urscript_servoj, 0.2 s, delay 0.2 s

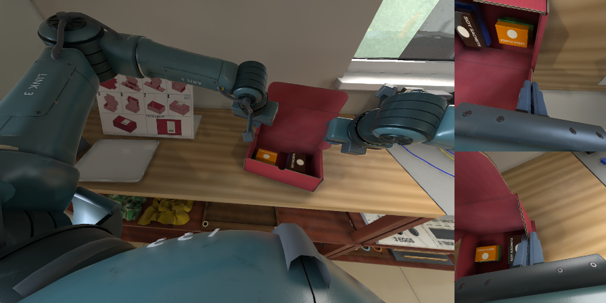R joints 101 45 -97 121 57 -76 78, 510 -142 163, 65 3 -76, 6 -100 1, 2. L joints 109 32 -106 111 -112 70 79, 521 83 158, 58 -5 -82, 10 99 1, 2. Torso joints 368. Base. Head 21 46. Camera 104 28 447, 65 25 -72, 35 -94 0
servoj([1.7675, 0.7843, -1.6984, 2.1122, 0.9968, -1.3260, 1.3629]) # right
rq_move(249) # right
servoj([1.9065, 0.5501, -1.8452, 1.9355, -1.9539, 1.2295, 1.3838]) # left
rq_move(250) # left
set_torso([0.368])
set_base([0.000, 0.000, 0.0000])
set_head([0.3596, 0.7999])

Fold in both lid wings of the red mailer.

servoj([1.6903, 0.7277, -1.8146, 2.2731, 0.5743, -1.4808, 1.7503]) # right
rq_move(254) # right
servoj([1.8586, 0.4975, -1.9360, 2.1127, -2.3395, 1.3553, 1.8224]) # left
rq_move(255) # left
